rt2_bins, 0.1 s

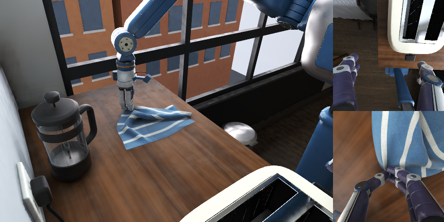R 595 -450 18, 1 1 -100, 65 76 2, 0, tips 0 -7 147, 12 5 148, -12 5 147. L 546 226 232, 0 0 -100, 0 -100 0, 126, tips 0 75 145, 12 -74 147, -12 -74 147. Camera 881 207 476, -47 -68 -56, -83 55 2

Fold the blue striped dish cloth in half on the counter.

0 128 128 128 128 128 128 255 128 128 128 128 128 128 128 128 128 128 128 128 128 128 128 0 128 128 128 128 128 128 128 128 128
